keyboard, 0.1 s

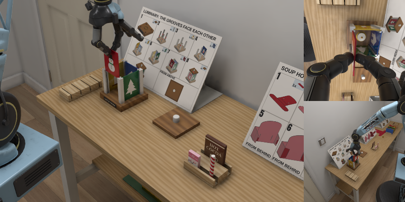R -154 640 1262, 5 100 5, 75 -8 66, 0, tips 0 -13 176, 30 114 166, 0 10 179, -30 117 164. Camera 875, 0 57 82, 100 1 0

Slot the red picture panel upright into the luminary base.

-
